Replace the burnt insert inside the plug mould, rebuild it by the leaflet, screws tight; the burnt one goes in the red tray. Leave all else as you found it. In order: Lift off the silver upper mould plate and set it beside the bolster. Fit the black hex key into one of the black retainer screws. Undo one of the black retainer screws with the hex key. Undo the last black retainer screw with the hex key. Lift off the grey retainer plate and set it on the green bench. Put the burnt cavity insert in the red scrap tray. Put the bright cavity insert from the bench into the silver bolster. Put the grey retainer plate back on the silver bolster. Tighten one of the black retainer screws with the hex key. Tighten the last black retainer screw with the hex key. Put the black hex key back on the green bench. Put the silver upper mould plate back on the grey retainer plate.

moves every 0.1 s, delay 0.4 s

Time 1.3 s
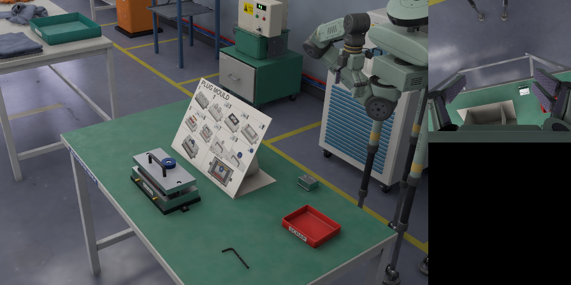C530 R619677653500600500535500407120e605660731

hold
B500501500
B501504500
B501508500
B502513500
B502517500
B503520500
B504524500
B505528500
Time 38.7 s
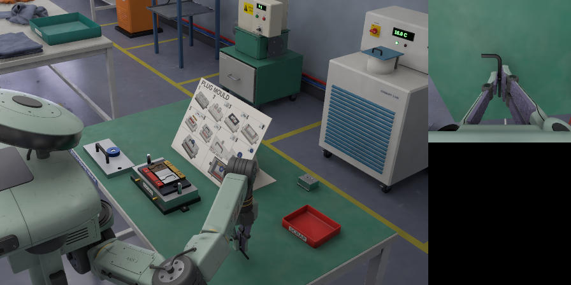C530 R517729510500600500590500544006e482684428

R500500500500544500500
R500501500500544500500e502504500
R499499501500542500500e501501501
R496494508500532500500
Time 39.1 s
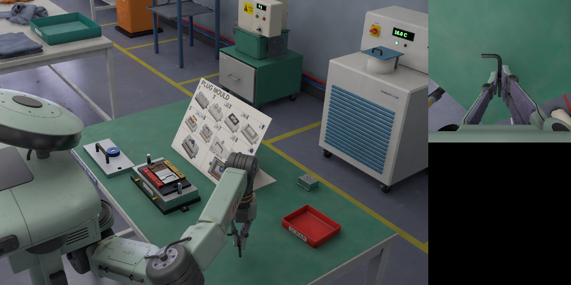C530 R517729510500600499599500487006e479678429

R492487515499522499500e506493510
R489481521500517499500e511497514
R488480523500516500500e510493517
R487479525500517501500e512494519
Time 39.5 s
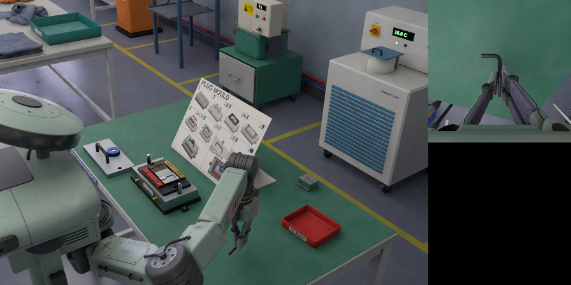C530 R517729510499600500575501434006e480678429

R486478526500518500500e511492520
R487478526500518500500e510491521
R487479524500517500500e510493521
R488481522500516500500e508492519
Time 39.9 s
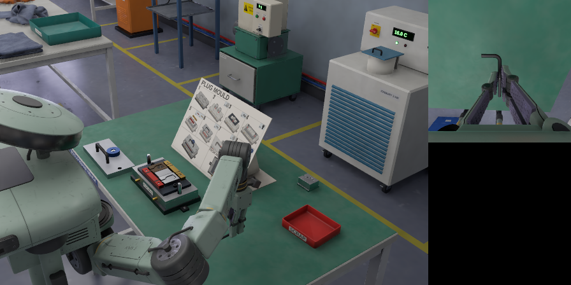C530 R512721519500600499556499417006e484675436

R490484519500514500500
R494490512500508500500
hold
hold
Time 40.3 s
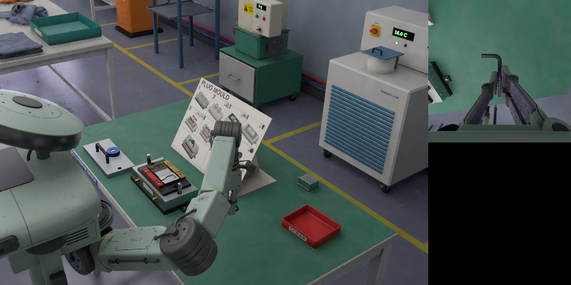C530 R507712529500600499534499406006e488672445

hold
hold
R499501501500502501500
R495504504498505503500
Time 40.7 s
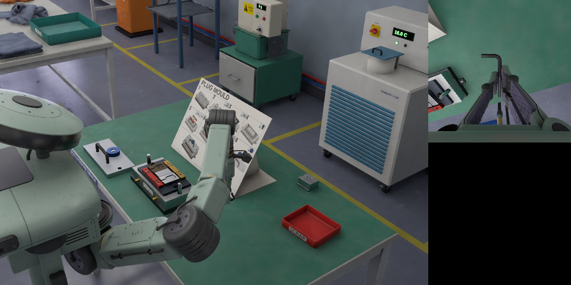C530 R504709533500600499524499403006e488669447

R490509509496509506500
R484512513494513510500e509498520
R479514517492519514500e513501525
R474514520492523518500e515505526
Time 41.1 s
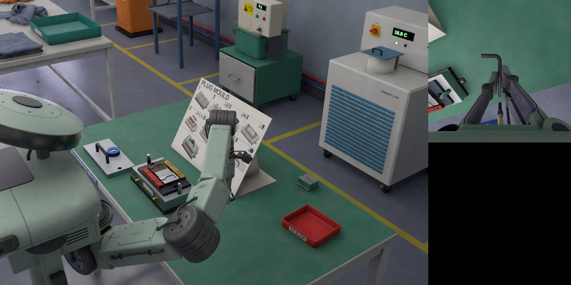C530 R504709533498600498521499402006e488669448

R470512522492527521500e515511522
R468509523494531524500e516519514
R467505525496534528500e516528502
R466500526500537531500e514537488
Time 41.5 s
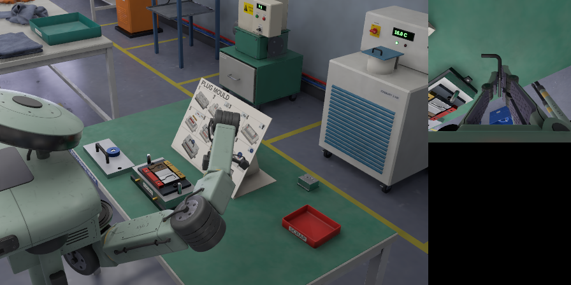C530 R495715540478597491498490401006e492668458

R467496526504536531500e510545475
R470491523507533528500e505548468
R474488521509528525500e501547468
R479487517509523521500e498543471
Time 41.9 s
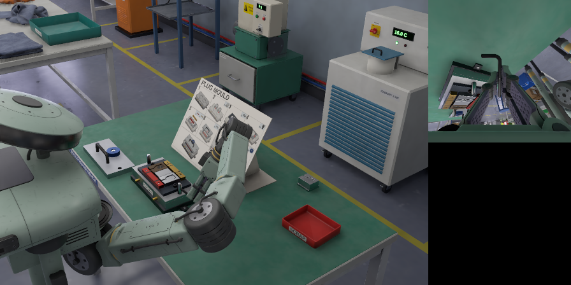C530 R482717550442581503460475412006e499679460

R485488514509517516500e497535478
R490490510508512511500e497527485
R494492506506507507500e498519491
R497496503e499510495
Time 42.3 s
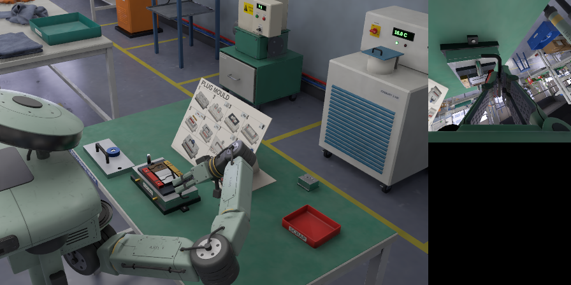C530 R471713559425555537438464430006e500696449

R499498501501501501500e500504499
hold
hold
hold
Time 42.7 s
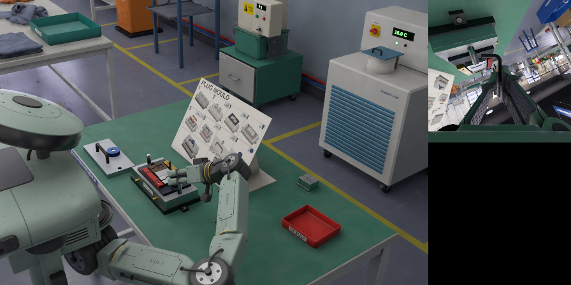C530 R468710562425544549435462435006e499704444

R499500500499500500500
R497499502497502503500e499493500
R494498505494504507500e498485501
R492496508489508513500e496476501
R491494513484512520500e493465501
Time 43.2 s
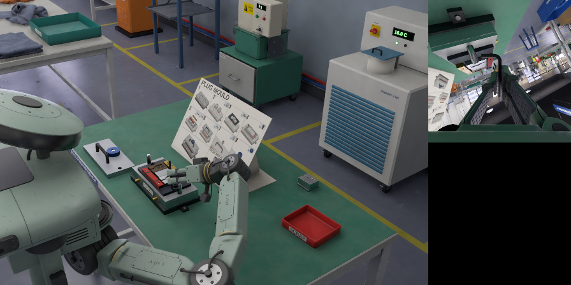C530 R467710562425544549435461435006e499704444

R495494517480518527500e491464500
R502497520478522534500e490469499
R510500521480524538500e492481497
R518506520484525538500e494494494
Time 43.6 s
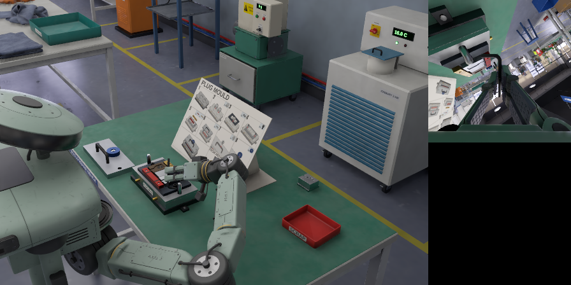C530 R464709565423538551437442448006e498695445

R524511519488525536500e497505491
R525515515492522530500e500514492
R523515511495518523500e501518492
R516512506498512515500e501516494
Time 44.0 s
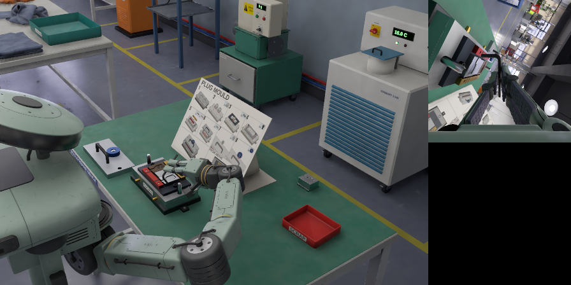C530 R467709573428517567467407487006e495686444

R508506502e500509495
hold
R500500500500500500500
R500500500
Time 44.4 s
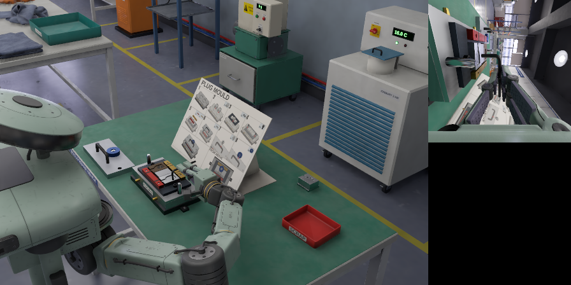C530 R476714578444501583499400500006e495692441

hold
R500503500
R500507500
R500508500
R500506500
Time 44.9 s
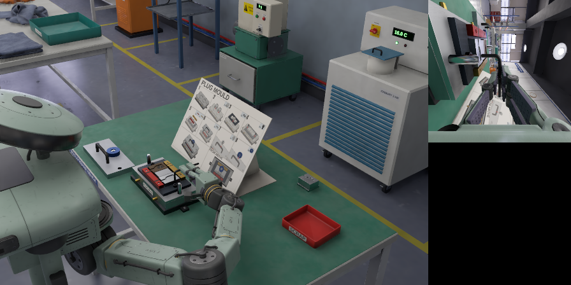C530 R477715578445500584500400500006e495693441

hold
hold
hold
hold
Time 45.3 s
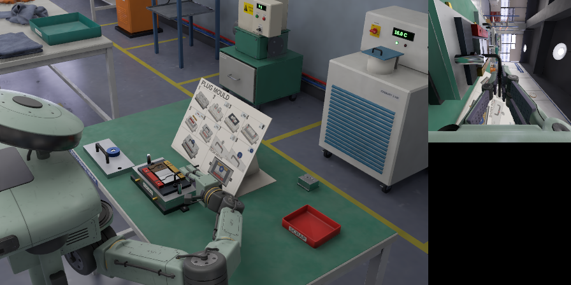C530 R477717578445500583500400500006e495695441

hold
R500503500
R500506500
R500506500
R500504500
R501502501
hold
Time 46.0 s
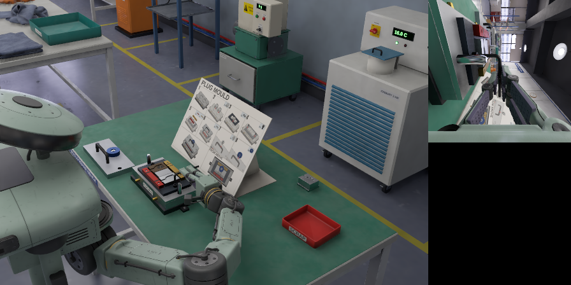C530 R477718578445500583500400500006e496695441

R500501501
R499501500
hold
R500502500
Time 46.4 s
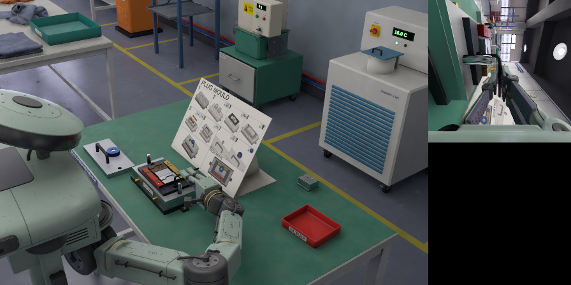C530 R477720579445500583500400500006e496696441

R500502500
R500503500
hold
hold
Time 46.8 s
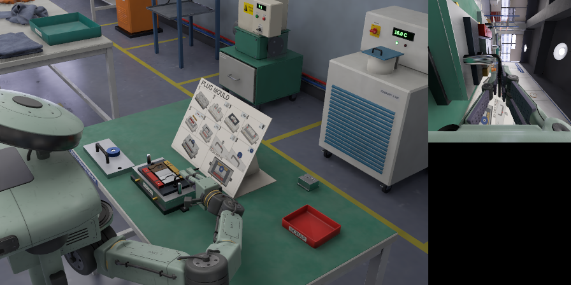C530 R477720579445500583500400500006e496696441

R500501500500500500511
hold
R500500500
hold
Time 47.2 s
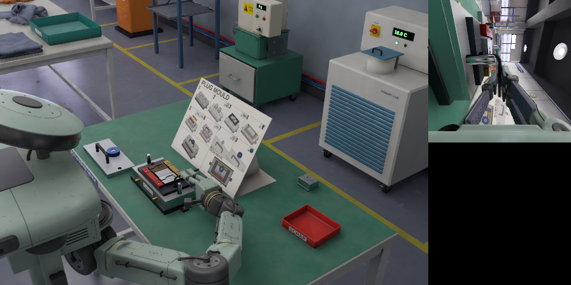C530 R477721579445500583500400500006e496697441

R501499499
R504498494
R507495489
R507487489
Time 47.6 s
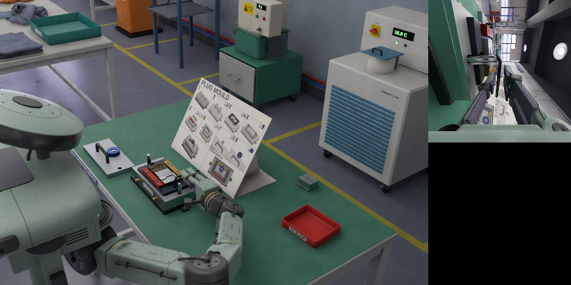C530 R477721579445499583500400500018e496697441

R505482492
R502486497e496496495
Re500510495
R501499500500500499482e501517495
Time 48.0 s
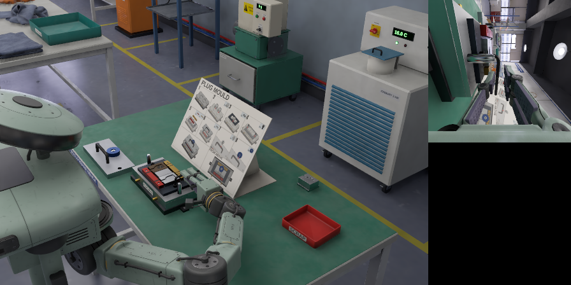C530 R479720576445500584500400500018e494695439

R500500500499500494500e499501499
R500500501499500487500
R499499502499499482500
R500500501499498480500
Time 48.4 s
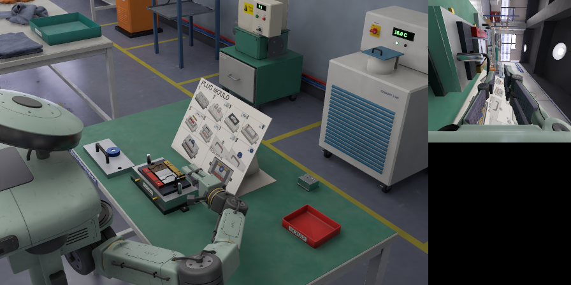C530 R480715574445500584500400500018e493696437

R500501501498497480500
R500500501498497481500
R500500501498497481500
R500500501499496481500e495480506
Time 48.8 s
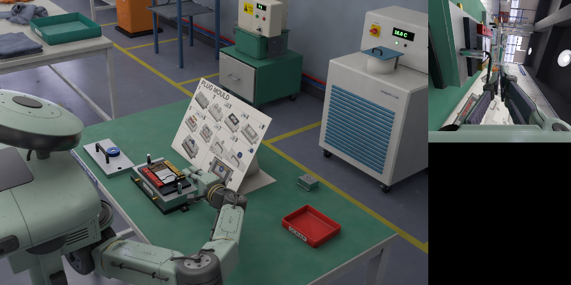C530 R480715575445511583481402501000e492688438

R500500501498495481500
R500500501498495482500
R500500501498494482500
R500499501498493482500e495484508
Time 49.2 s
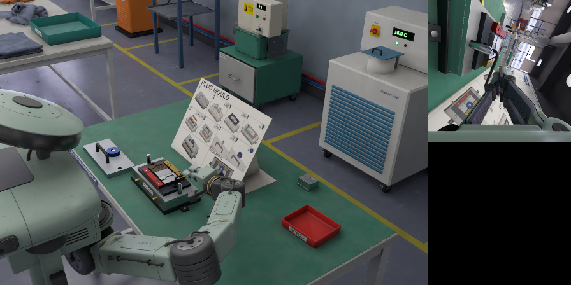C530 R480715575447528580455411502000e489678441

R501499501498493482500e498491507
R500500501498493482500e500495507
R500500501497492483500e501494508
R500500501497491483500e502495509
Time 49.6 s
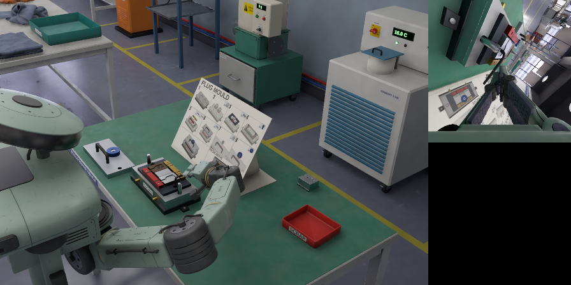C530 R480715576450543575434425499000e487670444

R500500501497491484500e503496509
R501500501497491484500e504498510
R500500501496490484500e505499511
R500499501496489484500e506500512
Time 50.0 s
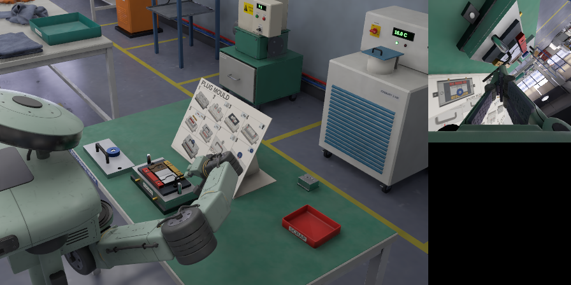C530 R480715576455557568417444492000e487668447

R500499501496489485500e507501513
R500500501496488485500e508502514
R500500501495488485500e509503515
R501500500495488486500e509504516
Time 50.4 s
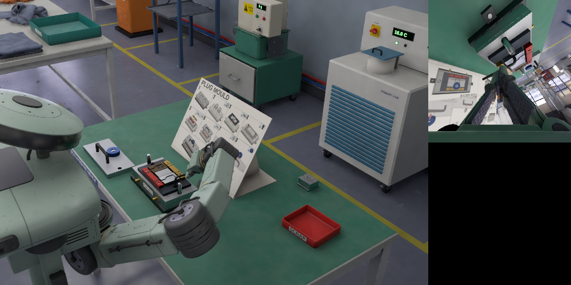C530 R480715576461570560409464482000e489667451

R500499500495487486500e510505517
R501500501495487487500e511506519
R500499501494487487500e511506521
R500500501494486488500e510506522
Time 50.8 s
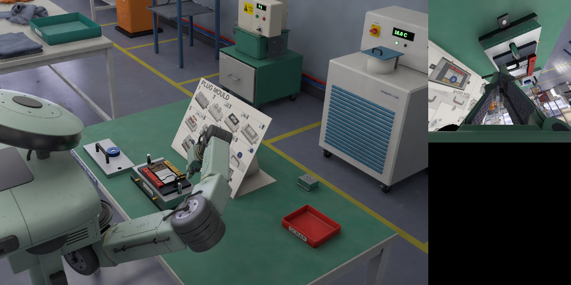C530 R480715577468581549407482468000e492669457

R500499501494486488500e510507523
R501500501493486489500e510508524
R500499501493486489500e509508525
R500500500493485490500e509509526
